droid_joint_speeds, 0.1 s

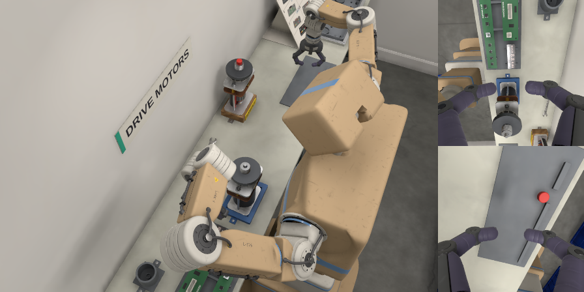R joints 113 80 -130 66 -74 11 -119, 277 -662 97, 0 0 -100, -97 -26 0, 33, tips 0 -25 130, 0 25 130. L joints 142 32 -109 127 -71 39 5, 297 216 315, 0 0 -100, 100 1 0, 37, tips 0 27 130, 0 -27 130. Torso joints 487. Base. Camera 6 625 1388, 28 -49 -83, -89 -45 -4

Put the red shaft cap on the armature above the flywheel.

[0.04, 0.05, 0.01, 0.05, -0.03, -0.05, -0.01, 0.74, 0.000, 0.000, 0.000, 0.000, 0.000, 0.000, 0.02, 0.02, 0.02, 0.06, 0.01, 0.01, 0.05, 0.71, 0.000, 0.000, 0.000, 0.000, 0.000, 0.000, 0.000, -0.109, -0.086, 0.00]
